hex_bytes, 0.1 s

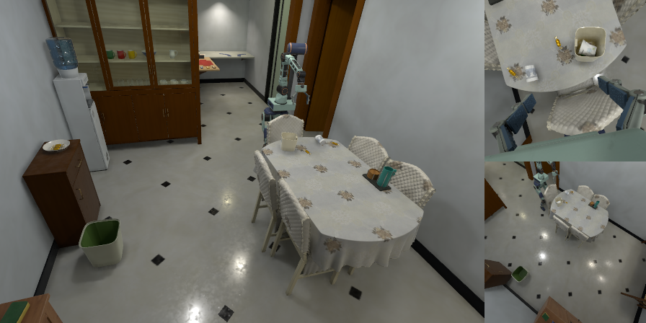R 626 884 2411, 9 94 -33, -97 0 -24, 137. Base. Camera 2031, 3 55 83, 100 -6 0

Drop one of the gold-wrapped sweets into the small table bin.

8348028658008008000E4800800800
